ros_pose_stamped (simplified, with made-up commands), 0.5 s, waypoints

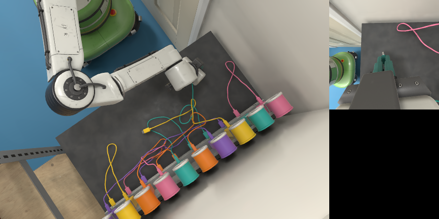R 736 211 70, -9 48 -87, 98 19 0, 10. Base. Camera 876 -49 1124, -8 6 -100, 58 81 0
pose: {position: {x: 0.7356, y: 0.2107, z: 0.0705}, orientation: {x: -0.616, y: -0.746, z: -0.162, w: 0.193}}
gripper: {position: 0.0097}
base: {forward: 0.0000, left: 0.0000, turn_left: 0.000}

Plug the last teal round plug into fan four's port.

pose: {position: {x: 0.7580, y: 0.2206, z: 0.0873}, orientation: {x: -0.811, y: -0.528, z: -0.211, w: 0.138}}
gripper: {position: 0.0000}
base: {forward: -0.0002, left: 0.0000, turn_left: 0.000}
